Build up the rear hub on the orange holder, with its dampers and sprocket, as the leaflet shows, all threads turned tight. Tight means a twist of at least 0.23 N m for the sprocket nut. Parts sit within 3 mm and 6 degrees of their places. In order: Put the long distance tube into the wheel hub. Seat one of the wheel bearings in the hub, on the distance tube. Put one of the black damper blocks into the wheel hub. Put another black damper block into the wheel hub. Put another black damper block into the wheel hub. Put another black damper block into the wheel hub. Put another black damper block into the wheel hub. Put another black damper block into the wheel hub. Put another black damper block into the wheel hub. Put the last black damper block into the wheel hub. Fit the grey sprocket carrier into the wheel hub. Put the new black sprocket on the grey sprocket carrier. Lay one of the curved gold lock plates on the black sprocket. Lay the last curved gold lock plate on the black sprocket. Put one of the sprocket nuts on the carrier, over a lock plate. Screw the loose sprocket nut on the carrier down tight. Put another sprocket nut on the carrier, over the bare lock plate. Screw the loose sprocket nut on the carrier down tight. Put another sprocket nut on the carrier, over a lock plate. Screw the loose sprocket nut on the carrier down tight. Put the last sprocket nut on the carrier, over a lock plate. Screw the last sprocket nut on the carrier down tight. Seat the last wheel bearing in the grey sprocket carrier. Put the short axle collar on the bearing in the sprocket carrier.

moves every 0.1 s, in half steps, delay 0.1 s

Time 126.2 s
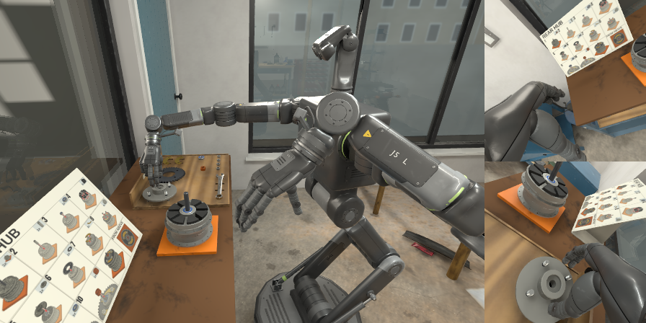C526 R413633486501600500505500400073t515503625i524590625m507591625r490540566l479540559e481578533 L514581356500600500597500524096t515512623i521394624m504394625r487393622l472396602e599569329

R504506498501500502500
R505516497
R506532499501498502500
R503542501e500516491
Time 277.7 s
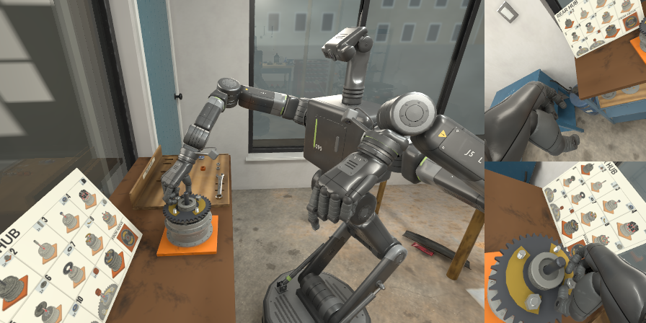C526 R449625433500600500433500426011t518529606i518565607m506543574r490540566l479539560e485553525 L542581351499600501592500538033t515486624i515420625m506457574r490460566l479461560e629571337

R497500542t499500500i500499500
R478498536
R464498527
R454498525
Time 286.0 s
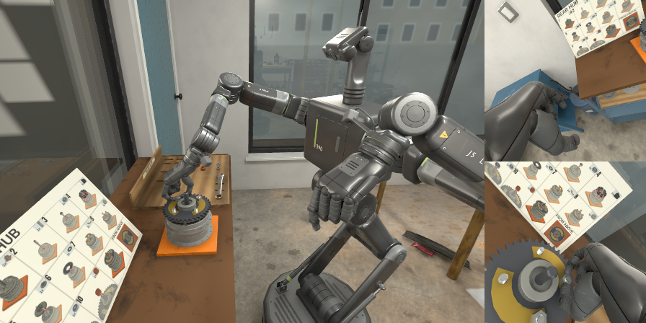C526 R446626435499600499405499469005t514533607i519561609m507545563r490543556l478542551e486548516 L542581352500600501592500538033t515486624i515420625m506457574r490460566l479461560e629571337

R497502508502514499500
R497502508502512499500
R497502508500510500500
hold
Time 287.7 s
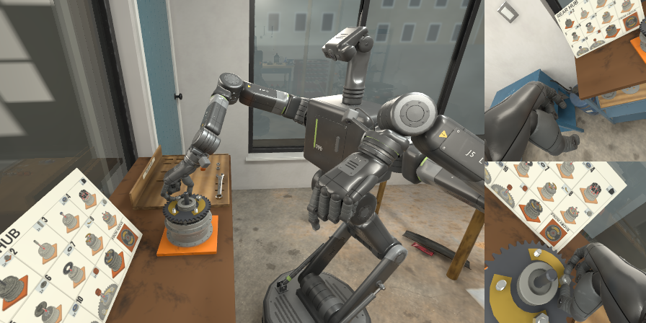C526 R446625435499600499403499475008t514531607i519563610m507545563r490543556l478542551e486548515 L542581352500600501592500538033t515486624i515420625m506457574r490460566l479461560e629571337

Rt501491500i499507499m500499505r500500503l500499501
Rt502494500i498505499m500499506r500498506l501498505
Rt503498499i499502499m500500506r500499504l500498504
Rt502501499m500500506r500498505l501498504
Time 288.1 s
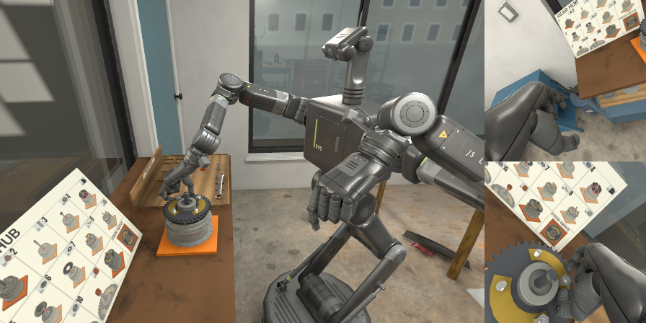C526 R446625435499600499403499475018t516524607i517569609m507544569r490542561l478540555e486548515 L542581352500600501592500538033t515486624i515420625m506457574r490460566l479461560e629571337

Rm500499505l501499505
Rr500498504
Rt500501500m500500502r500500502
R501496502r500500502
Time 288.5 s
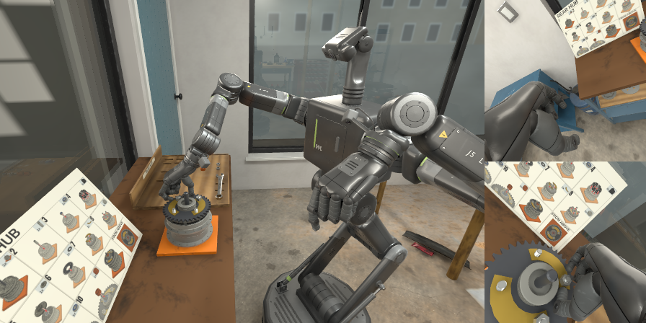C526 R446626435499600499403499475017t517525606i517569608m507543574r490540565l479539559e486548515 L542581352500600501592500538033t515486624i515420625m506457574r490460566l479461560e629571337

R501484502r500500501
R502468504
R504438507
R510412515e516454523
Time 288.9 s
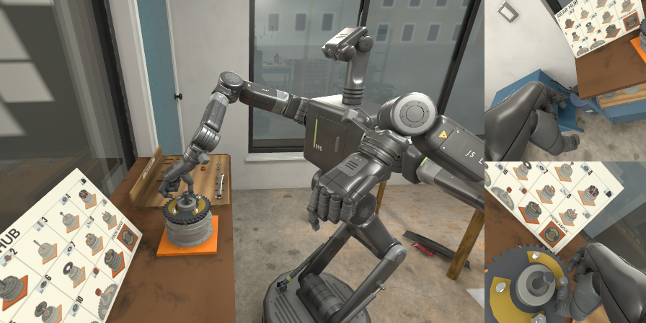C526 R446620435499600499403499475017t517525606i517569608m507544574r490540566l479539560e487546516 L542581352500600501592500538033t515486624i515420625m506457574r490460566l479461560e629571337

R529414539500496500500e522448552
R551438571500490500500e523458585
R558478603500478500500e523486621
R549506619500468500500e526510641
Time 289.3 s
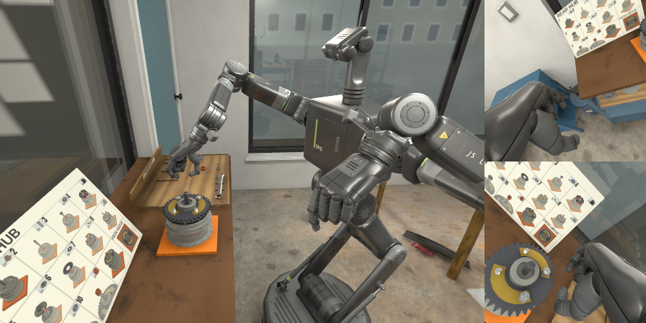C526 R454607447498600499405498468016t517525606i517569608m507544574r490540566l479539560e491538532 L542581351499600501592500538033t515486624i515420625m506457574r490460566l479461560e629571337

R535530628501460497500e533534651
R523536630501456497500e542558656
R515540629501454497500e553582650
R514542630502454499500e567590638
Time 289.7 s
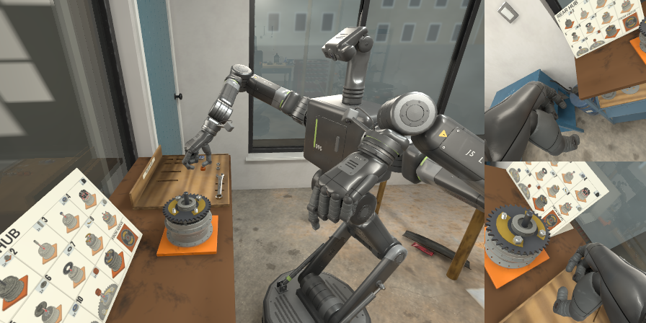C526 R460614473500600499418499442016t517525606i517569608m507544574r490540566l479539560e499549563 L542581352499600501592500538033t515486624i515420625m506457574r490460566l479461560e629571337

R512540631502454499500e581592625
R512538631502454499500
R512538631502454499500
R513542628500454500500
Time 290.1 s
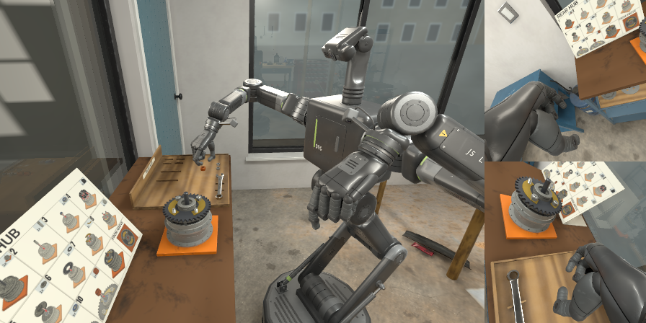C526 R462622499500600499440500420016t517525606i517569608m507544574r490540566l479539560e516566585 L542580352499600501592500538033t515486624i515420625m506457574r490460566l479461560e629571337

R510540627500454500500
R510540627503454501500
R512538626503454501500
R512540626502452499500
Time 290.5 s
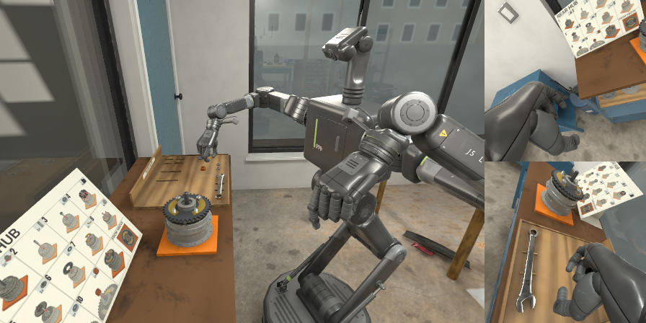C526 R465630525500600500468500405016t517525606i517569608m507544574r490540566l479539560e531575594 L542581352499600501592500538033t515486624i515420625m506457574r490460566l479461560e629571337

R512540626502454499500
R510540627503456501500
R510544618503462501500
R508550606502472499500
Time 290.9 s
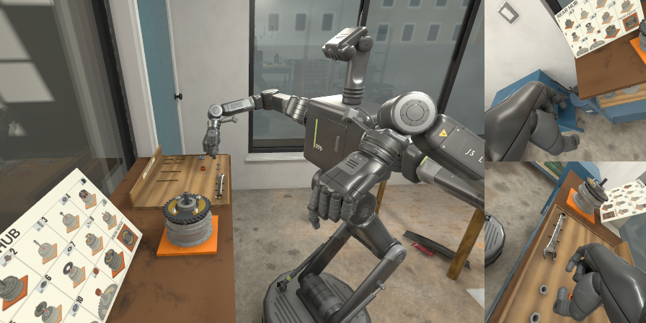C526 R467638550499600499496499400016t517525606i517569608m507544574r490540566l479539560e536577596 L542580352499600501592500538033t515486624i515420625m506457574r490460566l479461560e629571337

R506550571502484499500
R501544533502492499500
R498526505
hold
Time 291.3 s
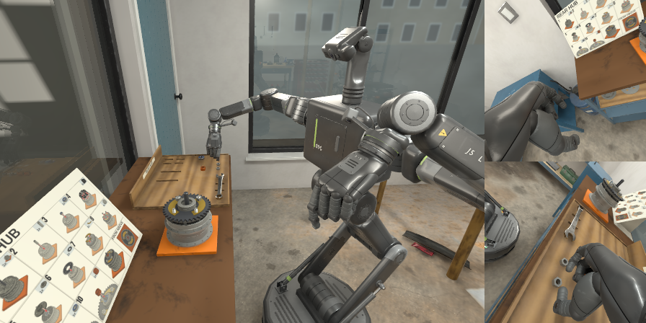C526 R468647560500600500504500400016t517525606i517569608m507544574r490540566l479539560e535576595 L542580352499600500592500538033t515486624i515420625m506457574r490460566l479461560e629571337

hold
hold
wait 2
R499500498
R498500496
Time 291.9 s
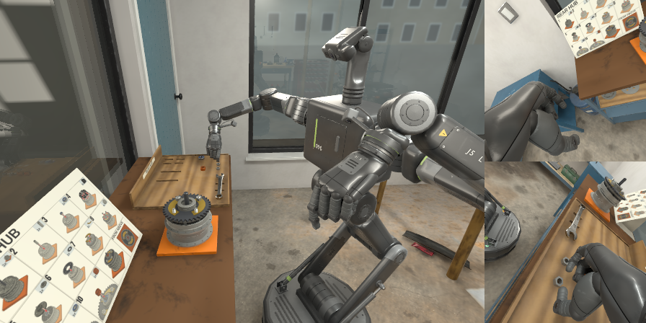C526 R468647560500600500504500400016t517525606i517569608m507544574r490540566l479539560e535576595 L542580352499600500592500538033t515486624i515420625m506457574r490460566l479461560e629571337

hold
R498498496
hold
hold
R498506496
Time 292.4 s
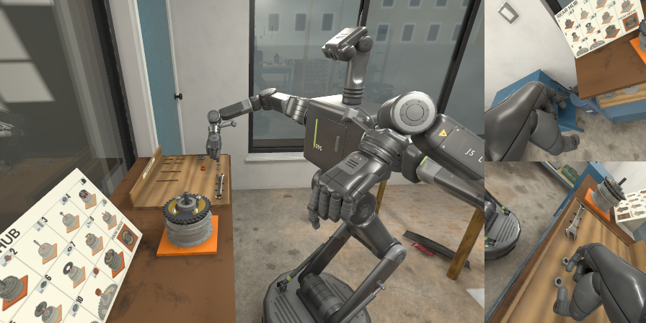C526 R468647559500600500504500400016t517525606i517569608m507544574r490540566l479539560e534576595 L542580352499600500592500538033t515486624i515420625m506457574r490460566l479461560e629571337

R498514496500498500500
R501524497
R499532498
R499530498
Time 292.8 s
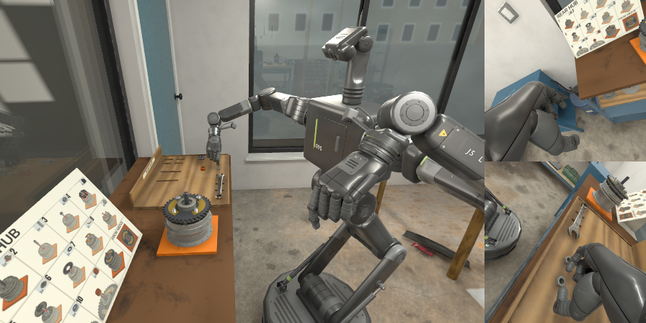C526 R468652559500600500505500400016t517525606i517569608m507544574r490540566l479539560e532576595 L542580352499600500592500538033t515486624i515420625m506457574r490460566l479461560e629571337

R499520498
R499508498
R499502498
hold
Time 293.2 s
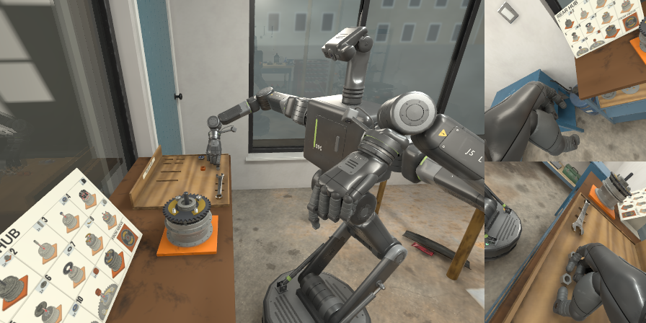C526 R468655559500600500505500400016t517525606i517569608m507544574r490540566l479539560e531575594 L542580352499600500592500538033t515486624i515420625m506457574r490460566l479461560e629571337

Ri499500499
hold
Rt501505500i501495500
Ri501495500
hold
Rt500502500i500495500
hold
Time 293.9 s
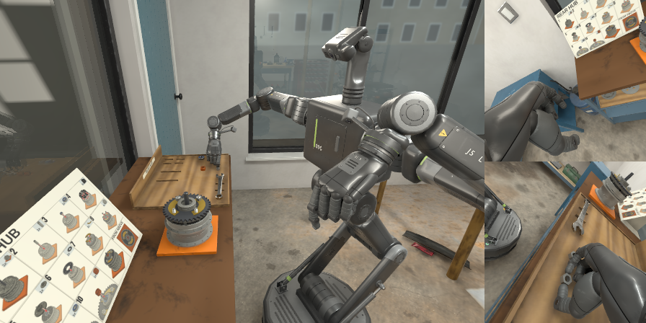C526 R468655559500600500505500400009t518530606i518564607m507544574r490540566l479539560e531575594 L542580352499600500592500538033t515486624i515420625m506457574r490460566l479461560e629571337

Rt500502500i500495500
Rt500503500i500500501
Rt500500499i500499499
Rt501502498i501496498m500500497r500501498l500501498
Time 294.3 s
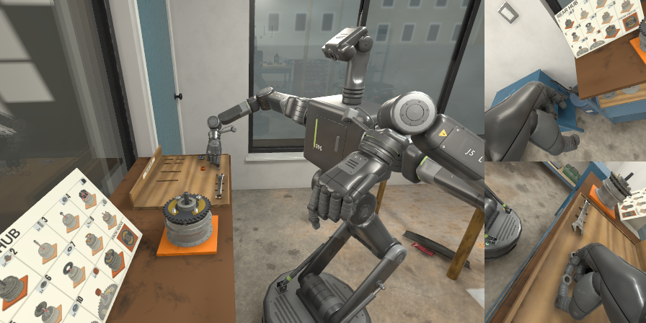C526 R468655559500600500505500400006t517532607i518561608m507544574r490540566l479539560e531575594 L542580352499600500592500538033t515486624i515420625m506457574r490460566l479461560e629571337

Rt501504497i501494496r500500497l501500497
Ri501495498m500500497r500500497l501500497
Rt500505498i501493497m500500497r500500497l501500497
R499490498m500500497r500500497
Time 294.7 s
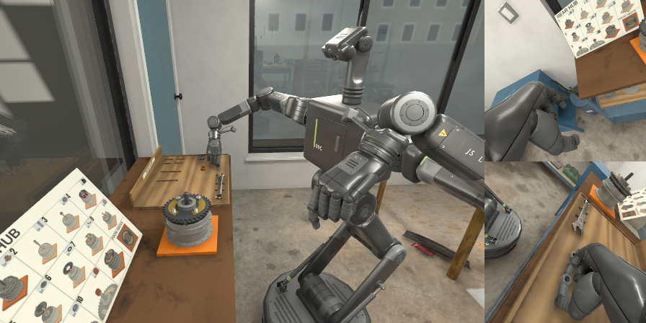C526 R468655559500600500505500400005t518532606i518560608m507544571r490540563l479539557e531575594 L542580352500600500592500538033t515486624i515420625m506457574r490460566l479461560e629571337

R499476498m500500497r500500497l500500498
R499450498m500500497r500500497l500500498
R499418498
R499396498m500500497r500501497l500501498
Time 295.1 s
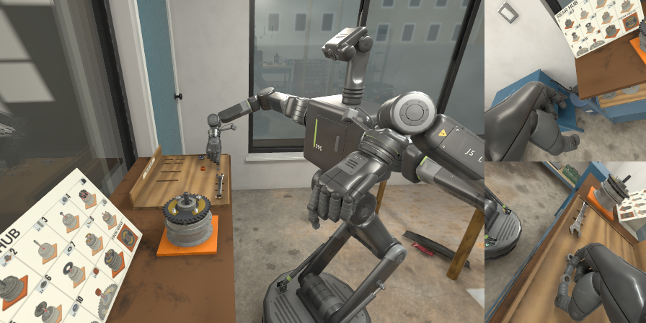C526 R467648559500600500505500400005t518532606i518560608m507544567r490540559l479539554e534576595 L542580352500600500592500538033t515486624i515420625m506457574r490460566l479461560e629571337

R500386500
R502402499502498499500m500500497
R499430498m500501498r500501499l500501499
R498462496
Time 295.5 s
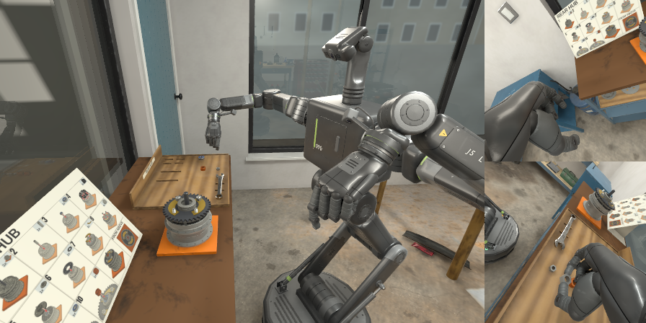C526 R468628559499600501505501400005t518532606i518560608m507544564r490541557l479540552e537576597 L542580352499600500592500538033t515486624i515420625m506457574r490460566l479461560e629571337

hold
Rr499501499l500501499
hold
R499498498
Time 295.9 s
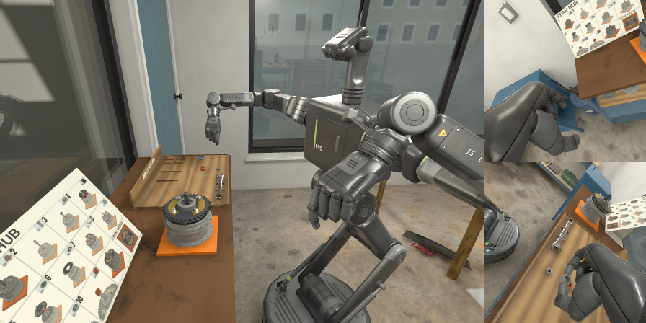C526 R468625559500600501506501400006t518532606i518560608m507545563r490542556l478542551e537576596 L542580352500600500592500538033t515486624i515420625m506457574r490460566l479461560e629571337

B500500501
B504502509
B510504525
B518507542
B524510557
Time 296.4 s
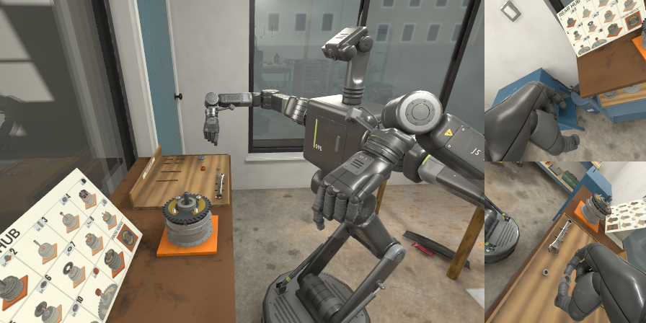C526 R462625552500600500510500400006t518532606i518560608m507545563r490542556l478542551e526576590 L546580349499600500591501542033t515486624i515420625m506457574r490460566l479461560e634572337

R495500494 B528512565
B529513570
B528513567
B525511561
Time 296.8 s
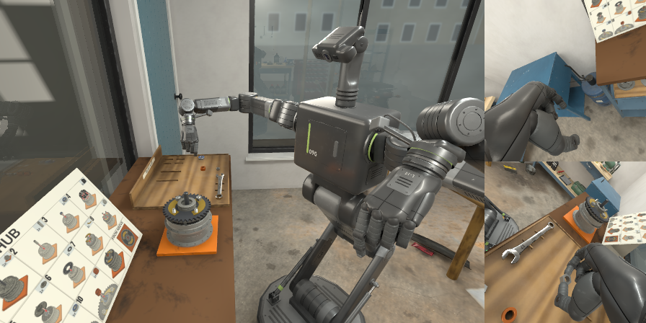C526 R440625517500600501528501404006t518532606i518560608m507545563r490542556l478542551e496576566 L560581332500600501581500558033t515486624i515420625m506457574r490460566l479461560e651571338

B520508548
B513505532
B505503514
hold
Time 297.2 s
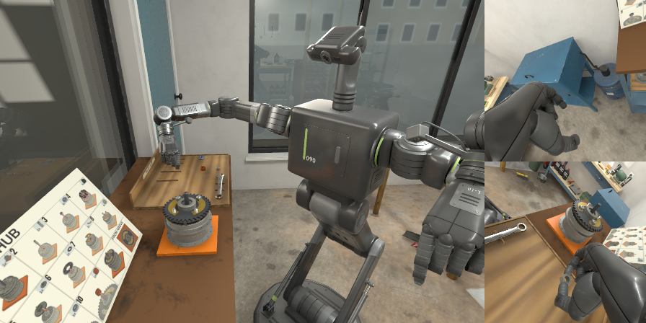C526 R430625491500600501540501408006t518532606i518560608m507545563r490542556l478542551e482576551 L572581323499600501573500568033t515486624i515420625m506457574r490460566l479461560e659571341

hold
hold
hold
hold
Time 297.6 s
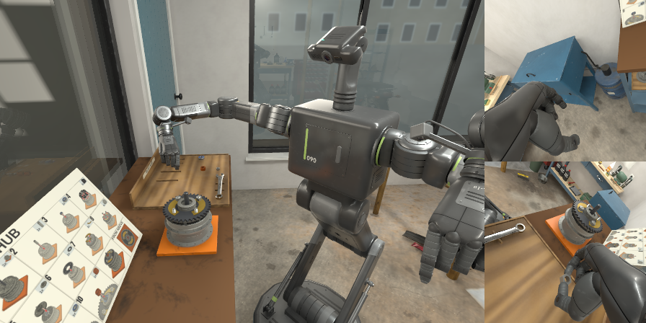C526 R431625493500600500540501408006t518532606i518560608m507545563r490542556l478542551e483576552 L573580325499600500573500568033t515486624i515420625m506457574r490460566l479461560e659571341

hold
hold
hold
R504494487
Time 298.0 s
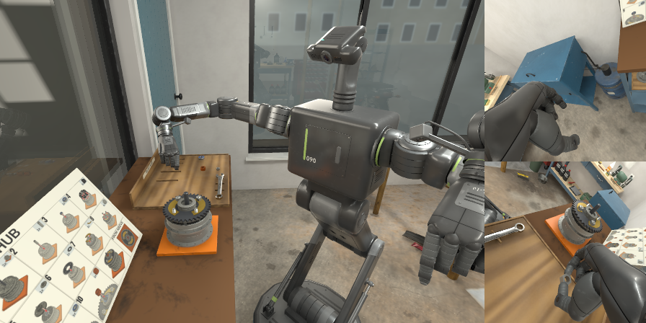C526 R430625492500600501540501408006t518532606i518560608m507545563r490542556l478542551e483576551 L573581324499600500573500568033t515486624i515420625m506457574r490460566l479461560e659571341

R510490470500498500500t499505498r500501500
R520482445500492500500
R528474423500486500500
R536466402500480500500
